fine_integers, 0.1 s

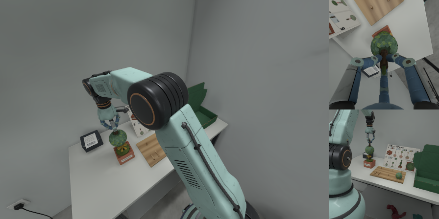R 542 152 295, 0 0 -100, -51 86 0, 11, tips 0 -14 145, 12 7 146, -12 7 146. Base. Camera 42 161 747, 64 -45 -62, -57 -82 0
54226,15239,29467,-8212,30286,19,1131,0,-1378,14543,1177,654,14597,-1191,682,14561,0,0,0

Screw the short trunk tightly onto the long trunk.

54227,15238,29169,-2644,31267,9,748,0,433,13429,-1321,-738,12829,1243,-733,12895,-13,-10,0
